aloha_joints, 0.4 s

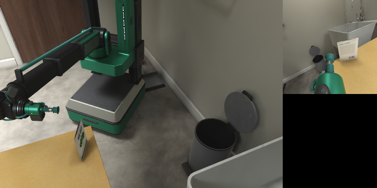R joints -13 104 225 225 90 -98 103, 864 386 936, -35 94 -4, 94 35 0, 40. Torso joints 226. Camera 1235 828 1454, -69 -29 -66, -39 92 0
[-0.229, 1.806, 0.225, 0.225, 1.563, -1.703, 1.802, 1.00, 0.226]

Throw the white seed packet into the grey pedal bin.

[-0.243, 1.786, 0.255, 0.255, 1.558, -1.686, 1.780, 1.00, 0.226]
